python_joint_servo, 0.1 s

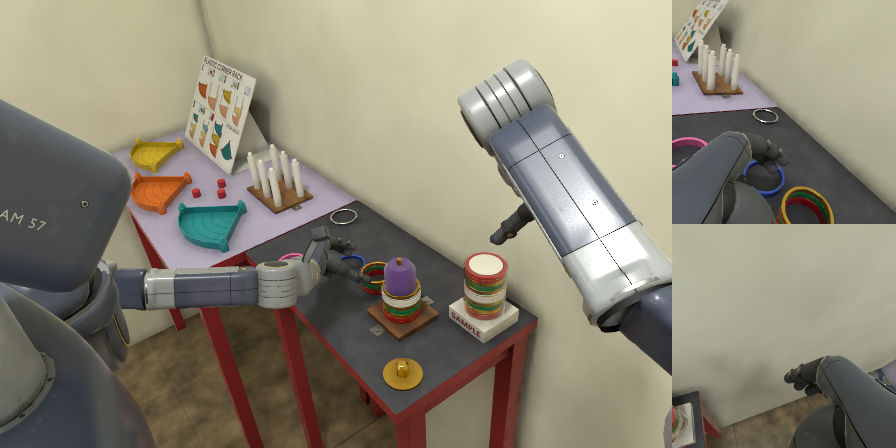R joints 16 105 -71 74 70 -105 111, 573 -53 319, 11 36 -93, 63 -75 -21, 96, tips 15 -12 123, 21 106 124, 4 106 125, -13 107 122, -28 104 102. L joints 73 64 -107 100 -5 -55 145, 588 345 74, 75 -26 -61, -39 -92 -8, 79, tips 15 1 124, 24 -94 125, 6 -94 125, -10 -41 66, -21 -39 59. Torso joints 581. Base. Camera 80 -298 718, 49 67 -55, 75 -65 -12
right.servo_j([0.282, 1.841, -1.244, 1.298, 1.225, -1.835, 1.937])
right.gripper.move(0.096)
right.move_thumb(0.015, -0.012, 0.123)
right.move_index(0.021, 0.106, 0.124)
right.move_middle(0.004, 0.106, 0.125)
right.move_ring(-0.013, 0.107, 0.122)
right.move_little(-0.028, 0.104, 0.102)
left.servo_j([1.282, 1.112, -1.859, 1.745, -0.079, -0.951, 2.534])
left.gripper.move(0.079)
left.move_thumb(0.015, 0.001, 0.124)
left.move_index(0.024, -0.094, 0.125)
left.move_middle(0.006, -0.094, 0.125)
left.move_ring(-0.010, -0.041, 0.066)
left.move_little(-0.021, -0.039, 0.059)
torso.move(0.581)
base.move(0.000, 0.000, 0.000)

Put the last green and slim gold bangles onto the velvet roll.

left.servo_j([1.272, 1.107, -1.856, 1.734, -0.083, -0.952, 2.535])
left.move_thumb(0.016, 0.000, 0.124)
left.move_middle(0.006, -0.093, 0.125)
